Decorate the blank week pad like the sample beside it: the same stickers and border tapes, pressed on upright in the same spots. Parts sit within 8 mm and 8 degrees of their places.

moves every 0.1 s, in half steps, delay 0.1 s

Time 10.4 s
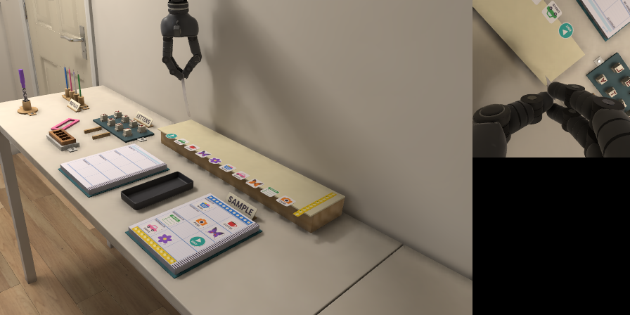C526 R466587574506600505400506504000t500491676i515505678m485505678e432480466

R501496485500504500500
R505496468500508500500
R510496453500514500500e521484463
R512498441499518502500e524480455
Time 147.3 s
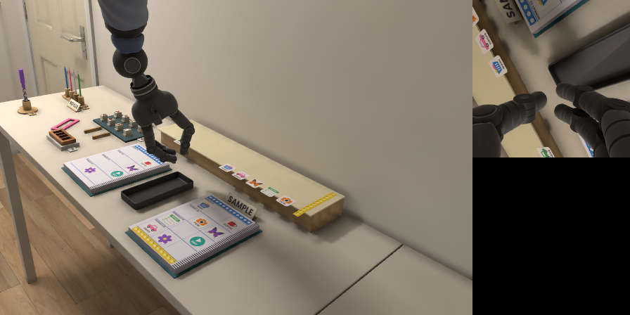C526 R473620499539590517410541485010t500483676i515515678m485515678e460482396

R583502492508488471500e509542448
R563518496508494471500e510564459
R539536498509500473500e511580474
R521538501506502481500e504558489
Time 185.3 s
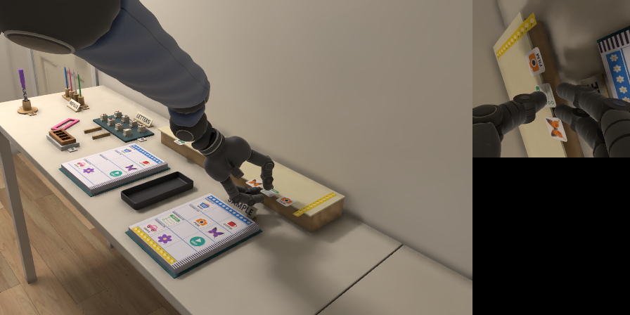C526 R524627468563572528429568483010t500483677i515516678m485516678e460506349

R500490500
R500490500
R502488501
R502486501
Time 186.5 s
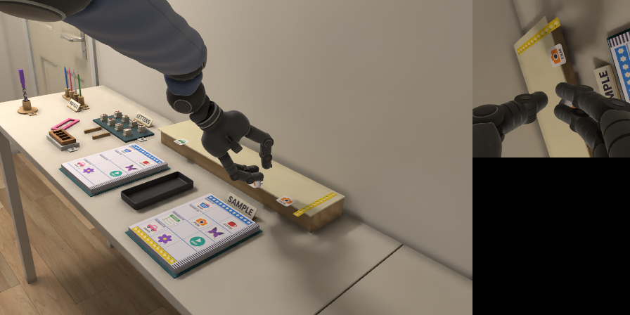C526 R520612468562574527428567483007t500485676i515514678m485515678e459498346

R420492519496508505500
R409498530496512505500e513490566
R402500540496514505500e516490588
R399502548496516505500e516492607
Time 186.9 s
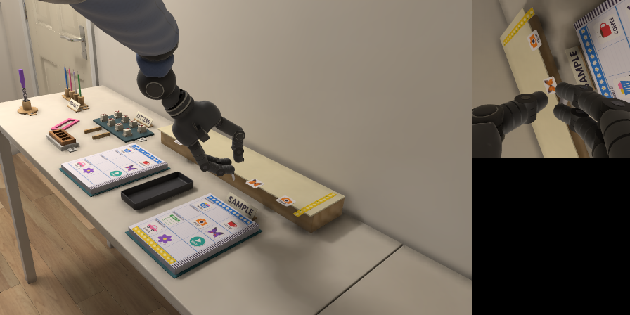C526 R503611473560577522424564487008t500484677i515515678m485514678e460496353

R400504551494516506500e512492618
R402504553494514506500e508494625
R403504556496514505500e502496630
R404504558496514505500e496498630
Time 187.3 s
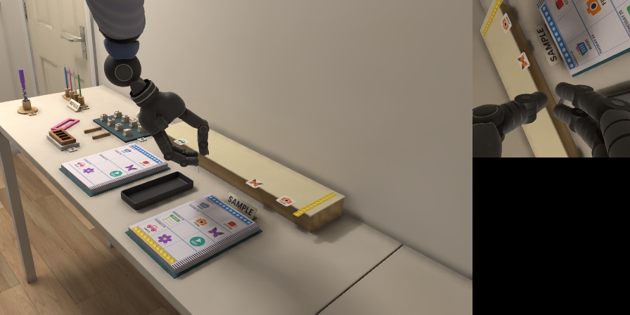C526 R482612483559579514421560493008t500484677i515515678m485514678e463493378

R406506559494514504500e489500631
R406506559494514504500e483502631
R405508561494514504500e476504633
R405510561494514504500e466492636
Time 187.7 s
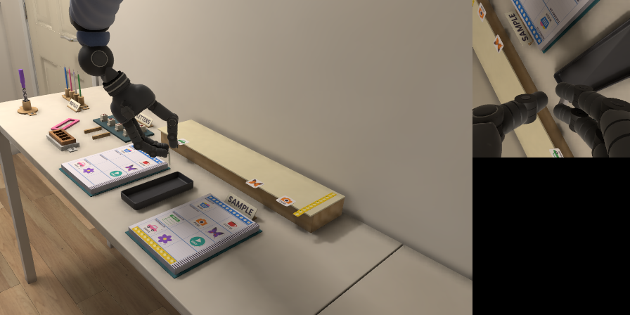C526 R462613496558582506418558500008t500484677i515515678m485514678e460492406

R404512558496514505500e456478635
R410510552496512505500e446460627
R419508546496512505500e438450620
R430514538496510505500e437452605
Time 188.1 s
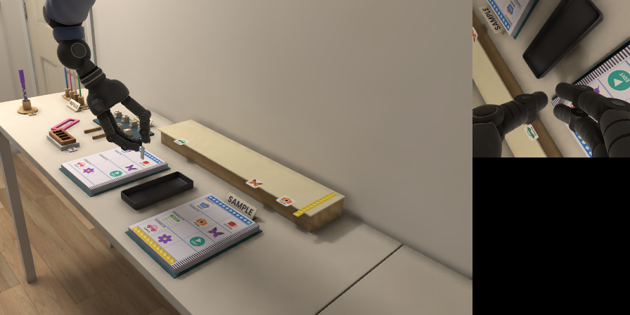C526 R443617508555583498417555506008t500484677i515515678m485514678e451486437

R441518531499508504500e441456588
R454520522499506504500e446466572
R465518516499504504500e456474555
R480510510e472486533
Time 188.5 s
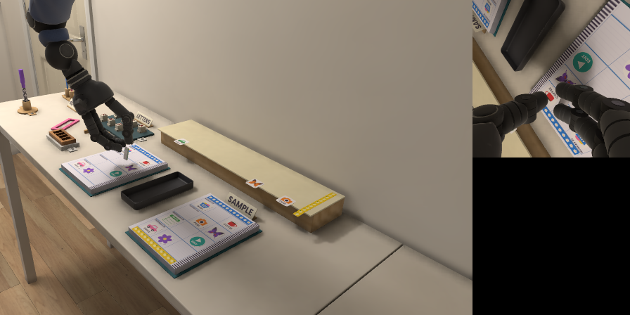C526 R431621514554584494416554511008t500484677i515515678m485514678e436476458

R490502503499502502500
hold
hold
R497498501
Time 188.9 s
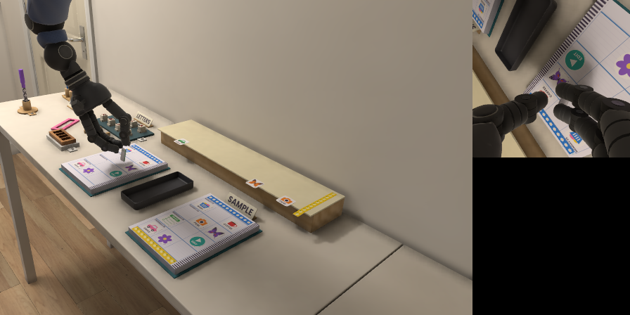C526 R430622515553585493416553512008t500484677i515515678m485514678e433473463

hold
hold
hold
hold
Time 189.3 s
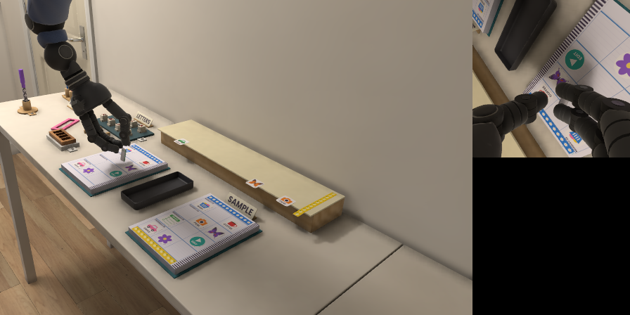C526 R430622515553585493416553511008t500484677i515515678m485514678e433474463

R485500501
R472502503499500502500
R458504507
R451506509499500502500e485510525
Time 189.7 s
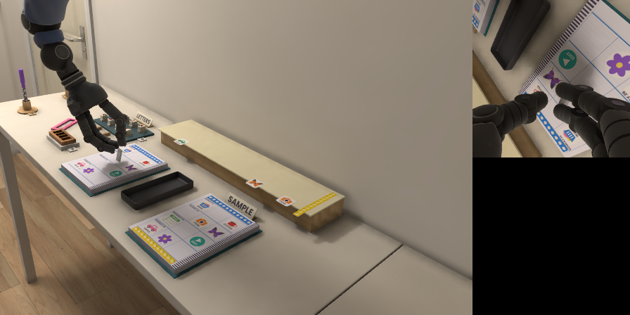C526 R426623515552585493416552511008t500484677i515515678m485514678e432474464

R453506507501500503500e473494531
R458506507501500503500e462480536
R460508505e471490530
R465508505499500502500
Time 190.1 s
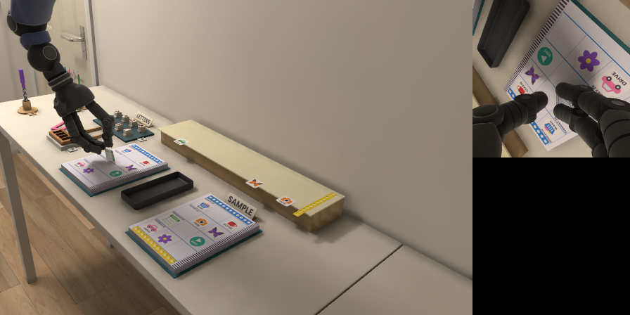C526 R416625517551586494415551512008t500484677i515515678m485514678e425472471

R469514504499500504500
R472516503
R473518504501500503500
R473518504501500503500
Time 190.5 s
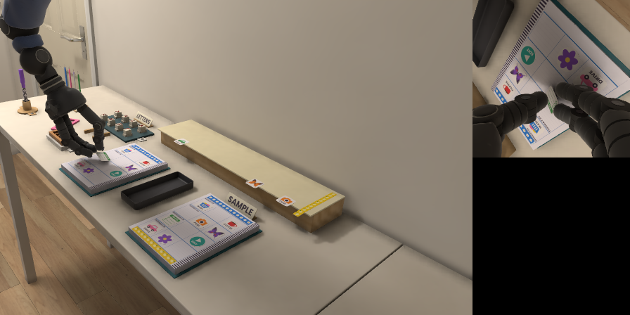C526 R410628518549587493414550511008t500484677i515515678m485514678e422475475

R476518502
R482518502
R490510503
hold
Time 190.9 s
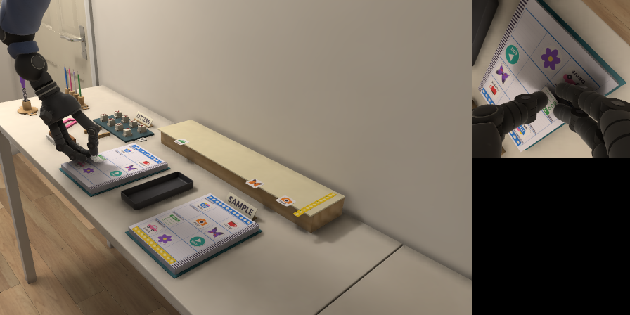C526 R406633518548587494413549511008t500484677i515515678m485514678e421479478

hold
hold
hold
R502484501
